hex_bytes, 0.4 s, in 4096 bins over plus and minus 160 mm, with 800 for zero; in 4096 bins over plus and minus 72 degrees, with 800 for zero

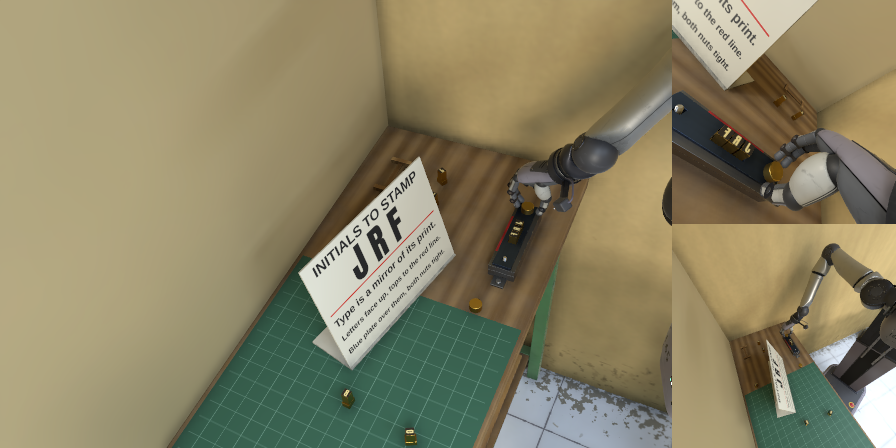R 229 971 875, 0 100 1, -74 0 67, 30, tips 12 18 105, 20 60 105, 5 60 105, -8 34 55. Base. Camera 1023, -10 74 66, 99 13 0

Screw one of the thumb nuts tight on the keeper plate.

80881D7EC8007FF2F5A31800800800800800800800800800800800800800800800
